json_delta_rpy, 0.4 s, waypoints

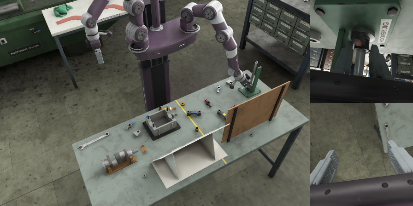R 113 -455 502, 0 0 -100, 99 -14 0, 94. L 413 486 48, 18 64 -75, -96 28 1, 32. Base. Camera 1337 -656 1364, -63 26 -73, 46 89 -7

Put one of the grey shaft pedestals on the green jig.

{"right": {"position": {"x": 0.2, "y": 0.3, "z": 0.3}, "rotation": {"roll": -0.1, "pitch": 0.0, "yaw": 0.0}}, "left": {"position": {"x": -3.2, "y": -9.7, "z": 12.0}, "rotation": {"roll": -0.1, "pitch": 0.1, "yaw": 0.0}}, "base": {"forward": -0.1, "left": -0.1, "turn_left": 0.0}}
